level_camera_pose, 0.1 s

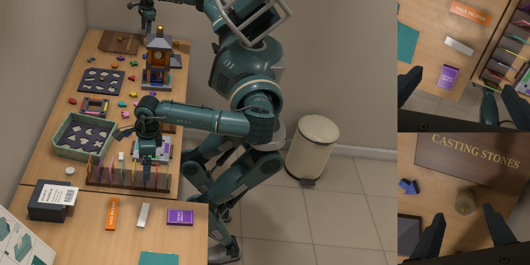R -140 1127 1984, 0 100 -1, -47 1 88, 53. L -51 965 908, 0 100 0, -15 0 99, 110. Base. Camera 1223, 8 67 74, 99 -12 0
R465782746500600499453501588053 L487741477500600500485500599110 B500500500

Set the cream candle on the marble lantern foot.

R465784746500600499453501588053
